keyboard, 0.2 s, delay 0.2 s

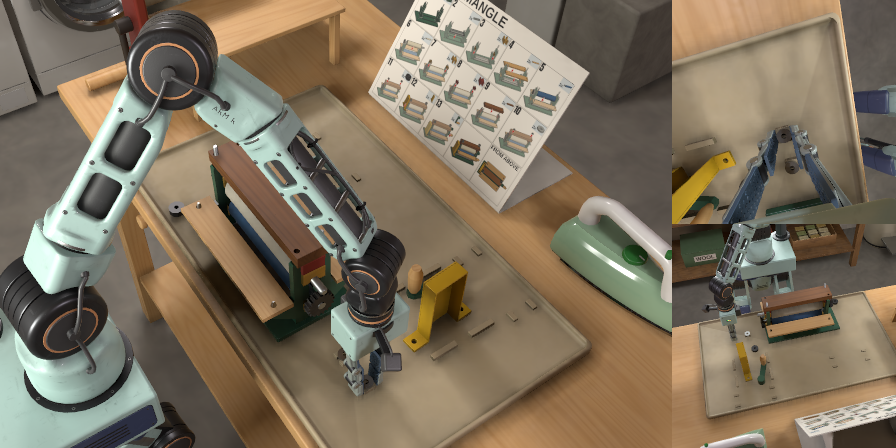R 49 1078 638, 0 100 0, -83 0 -56, 24. Base. Camera 1112, 0 75 66, 100 0 0

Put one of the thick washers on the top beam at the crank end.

> r4 x24
